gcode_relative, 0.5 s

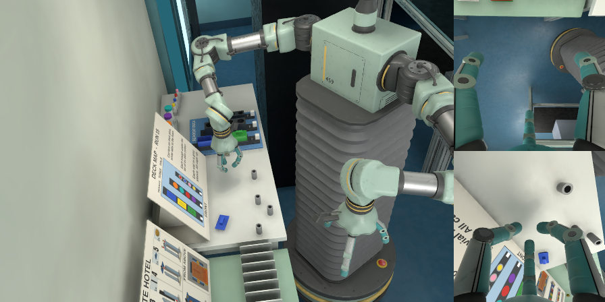R 446 -197 104, 0 2 -100, 3 100 2, 28, tips 0 -22 146, 19 11 146, -19 11 147. L 455 382 270, 0 0 -100, 0 -100 0, 142, tips 0 82 147, 71 -41 147, -71 -41 147. Base. Camera 962 723 1136, -36 -64 -67, -81 57 -11

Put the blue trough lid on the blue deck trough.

T1 G91 G1 X82.4 Y85.2 Z-12.4 A-1.0 B0.0 C-31.3 S27.9
T2 G91 G1 X0.1 Y0.8 Z-0.3
